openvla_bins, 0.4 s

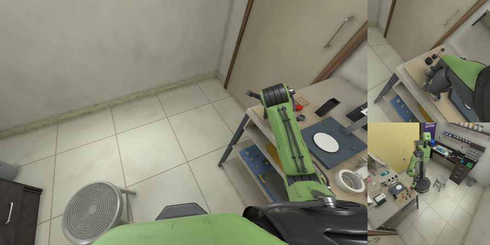R 378 -33 663, 11 61 78, 75 -57 34, 2, tips 15 34 124, 16 58 125, 7 44 67, -10 41 60. Base. Camera 574, 0 -58 -82

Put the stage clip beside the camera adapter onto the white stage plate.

125 137 121 132 130 134 0 128 129 128 129 126 127 128 128 125 128 129 126 128 128 128
